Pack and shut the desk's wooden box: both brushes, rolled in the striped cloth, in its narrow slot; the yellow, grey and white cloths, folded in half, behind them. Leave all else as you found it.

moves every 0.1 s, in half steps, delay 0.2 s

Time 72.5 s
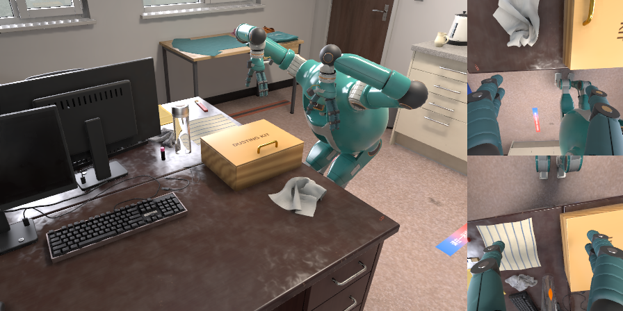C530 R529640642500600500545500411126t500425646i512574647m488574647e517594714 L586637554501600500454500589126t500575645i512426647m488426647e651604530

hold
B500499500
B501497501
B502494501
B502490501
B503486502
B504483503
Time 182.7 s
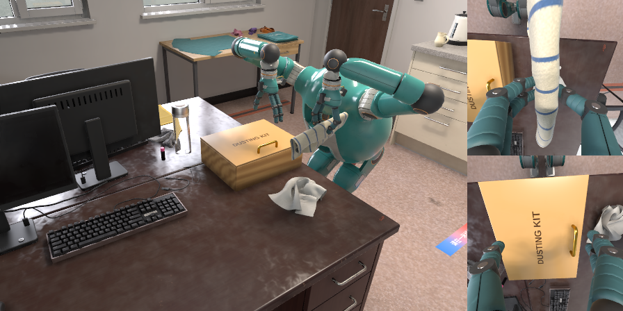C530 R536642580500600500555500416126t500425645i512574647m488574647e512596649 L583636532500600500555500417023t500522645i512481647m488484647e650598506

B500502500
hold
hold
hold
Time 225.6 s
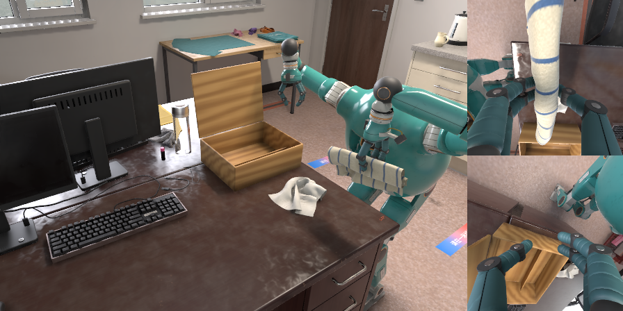C530 R569647618511598483587482454040t500471645i512528646m488528647e582632687 L605640477500600500416500445023t500522645i512481647m488484647e667600439

hold
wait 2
L498500502 B500501500
L497500505 B500503500
L494500508 B500505500
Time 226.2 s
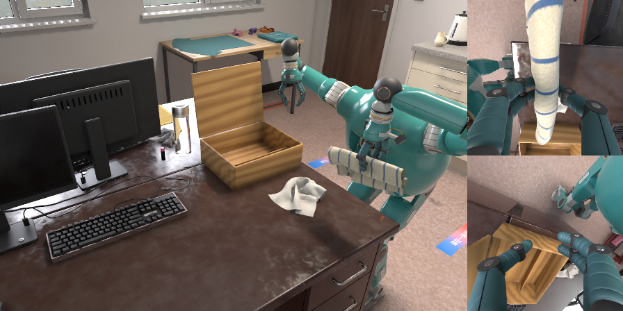C530 R569647618511598483587482454040t500471645i512528646m488528647e582632687 L605640477500600500416500445023t500522645i512481647m488484647e667600439

L492500512 B500507500
L491500514 B500509500
L489498517 B500510500
L488498519 B500511500
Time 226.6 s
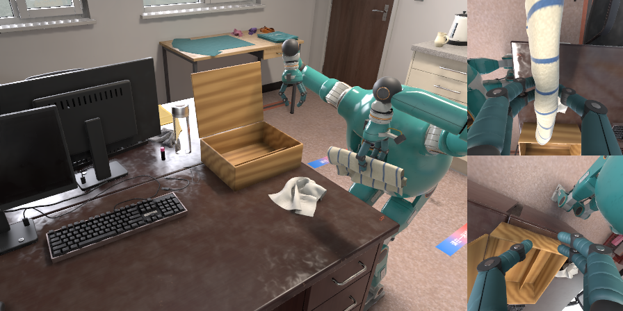C530 R570647616511598483587482454040t500471645i512528646m488528647e583632686 L605640478500600500416500445023t500522645i512481647m488484647e666599438

L486500522 B500513500
L484500522 B500514500
L484500522 B500515500
L485500524 B500515500
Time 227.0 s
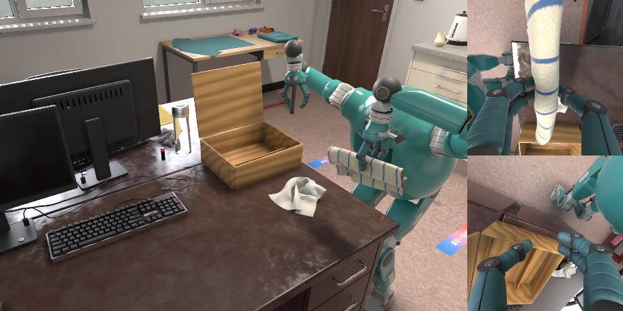C530 R572647612511598483587482454040t500471645i512528646m488528647e586632681 L605640478500600499416500445023t500522645i512481647m488484647e664598435

L483500526 B500515500
L483498526 B500516500
L483498526 B500516500
L483500526 B500516500
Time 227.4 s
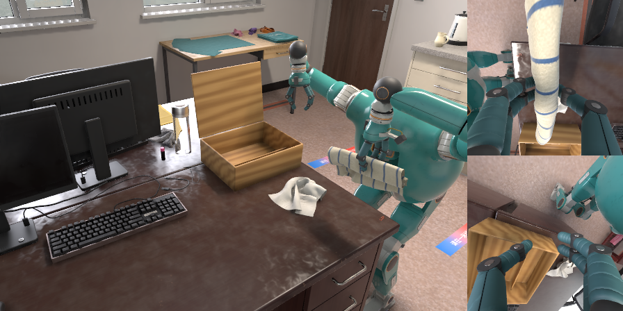C530 R576647607511598484587482454040t500471645i512528646m488528647e589632676 L605640477500600499416500445023t500522645i512481647m488484647e662597431

L483500526 B500515500
L485500524 B500514500
L486500522e483490514 B500513500
L486500520 B500513500
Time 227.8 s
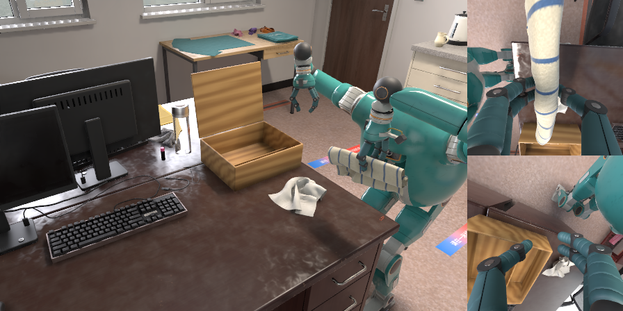C530 R580647601511598484587482454040t500471645i512528646m488528647e593632670 L606640477500600499416500445023t500522645i512481647m488484647e660596429

L488500519 B500511500
L491500514 B500509500
L491500514 B500508500
L492498512 B500507500
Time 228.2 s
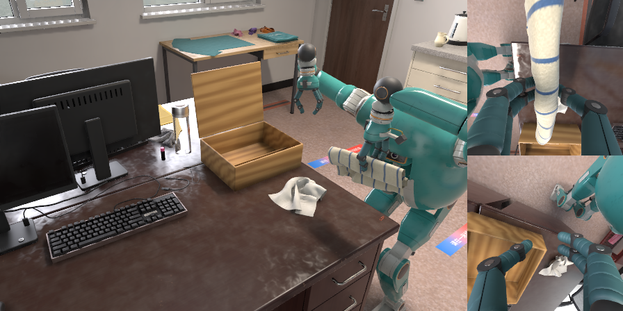C530 R583647596511598484587482454040t500471645i512528646m488528647e596632665 L606640477500600499417500445023t500522645i512481647m488484647e659594427

L495498507 B500505500
hold
L498500502
hold
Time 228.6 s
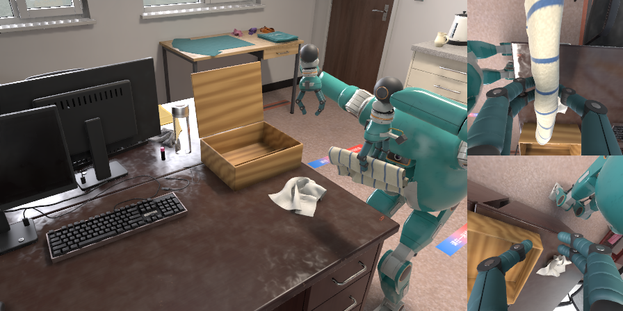C530 R585647593511598484587482454040t500471645i512528646m488528647e598632663 L606640477500600499416500445023t500522645i512481647m488484647e658594426

hold
hold
hold
hold
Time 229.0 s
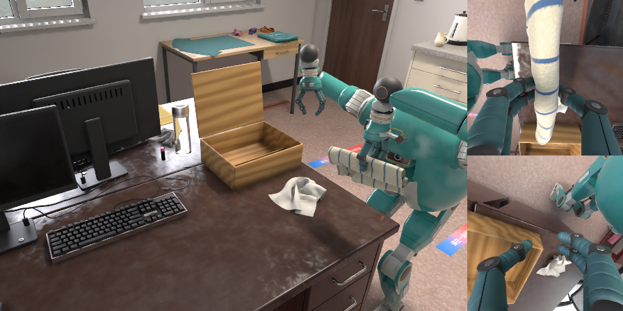C530 R585647594511598483587482454040t500471645i512528646m488528647e598632663 L606640477500600499416500445023t500522645i512481647m488484647e658594426

R500502498
R499502496498500498500
R499504496498502498500e495508497
R499504494498502498500e491514498
R498506492498502498500e488512494
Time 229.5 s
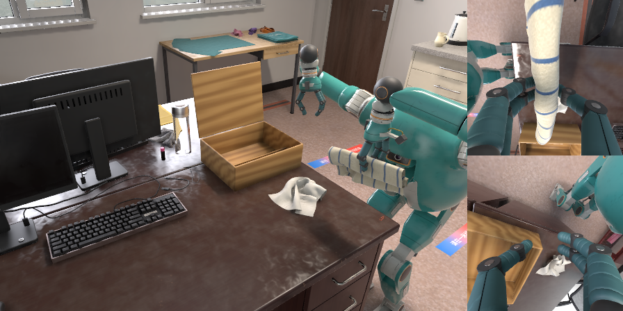C530 R585647593512598483587481454040t500471645i512528646m488528647e598632663 L606640477500600499416500445023t500522645i512481647m488484647e658594426

R498506490497502497500e491512498
R499508488495502495500e488514492
R499508486495502495500e487520495
R498508484495502497500e487518495
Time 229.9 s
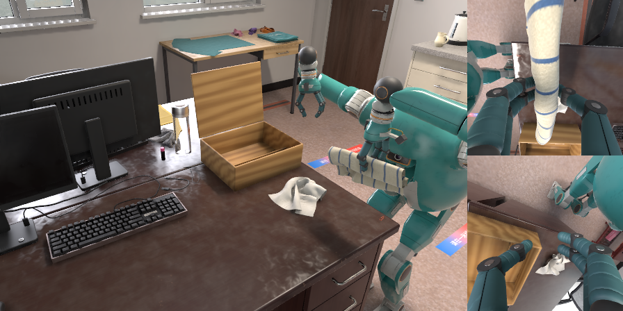C530 R584649591514597480586479453040t500471645i512528646m488528647e596635662 L606640477500600499416500445023t500522645i512481647m488484647e658594426

R498508484495502495500e484518491
R498510482495502495500e479518490
R497510478495502495500e479520488 Le498500500
R499510476494502493500e478522486
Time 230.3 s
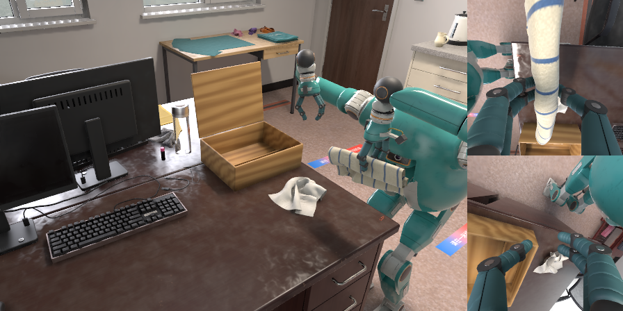C530 R584651588517596476584474453040t500471645i512528646m488528647e593639660 L606640477500600499416500445023t500522645i512481647m488484647e658594426

R501508475494502493500e476522483
R500508473494502493500e475520481
R499508469496502493500e470518478
R501508469496502493500e470518476
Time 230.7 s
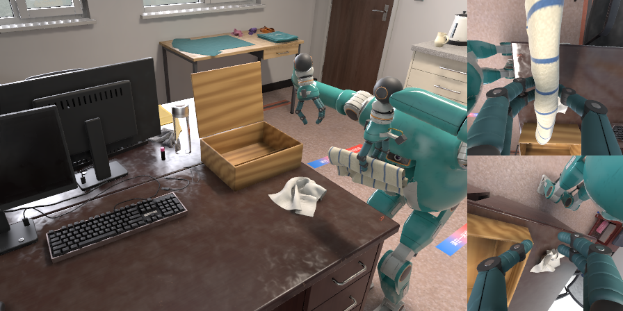C530 R584653582521594472582468452040t500471645i512528646m488528647e588643657 L606640477500600499416500445023t500522645i512481647m488484647e658594426

R501506467496500493500e470516476
R502504465497500495500e467516473
R504504464499500494500e464514467
R506504464499498494500e466510469
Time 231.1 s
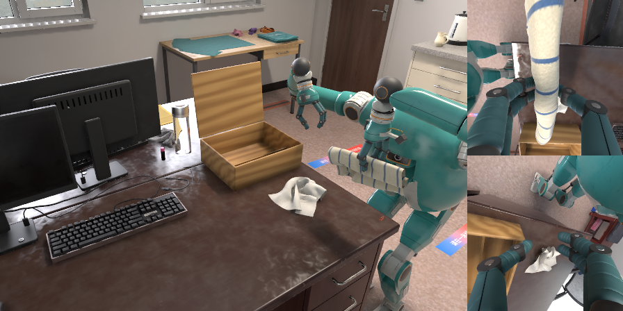C530 R584654575525592470580462453040t500471645i512528646m488528647e581647652 L606640477500600499416500445023t500522645i512481647m488484647e658594426

R506502462499498494500e466508467
R508500461501500494500e465502465
R508500461501500494500e467498462
R510498463501498496500e466498460
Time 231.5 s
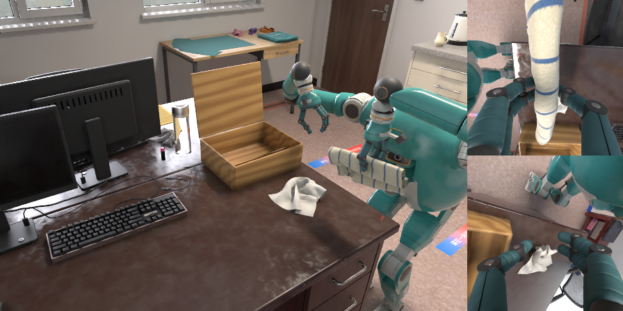C530 R586655567530591470578459453040t500471645i512528646m488528647e574649645 L606640477500600499416500445023t500522645i512481647m488484647e658594426

R510496463503498497500e464496459
R512496462505500497500e466488459
R512496464505500497500e470484460
R513496466506500499500e470486460
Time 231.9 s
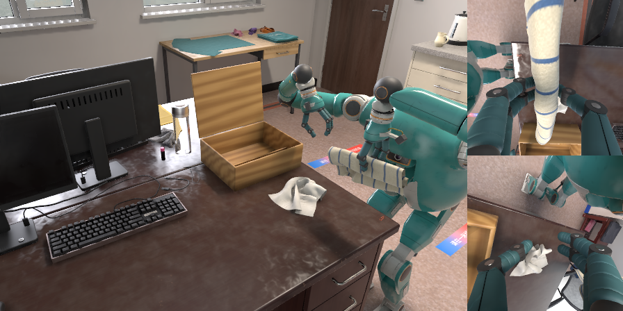C530 R588654559533590472577458452040t500471645i512528646m488528647e566647636 L606640477500600499416500445023t500522645i512481647m488484647e658594426

R513496468506502501500e472482459
R514494470507502503500e477472460
R514492472509502502500e479466460
R514494472509502502500e480468466
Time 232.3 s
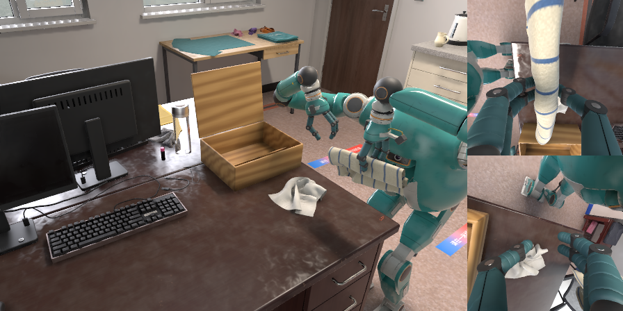C530 R591653552533592477576460449040t500471645i512528646m488528647e559644627 L606640477500600499416500445023t500522645i512481647m488484647e658594426

R513496475509502504500e482466467
R512494479510504506500e486460466
R512494481510506506500e489460470
R512494483510506506500e492458475 Le500498500
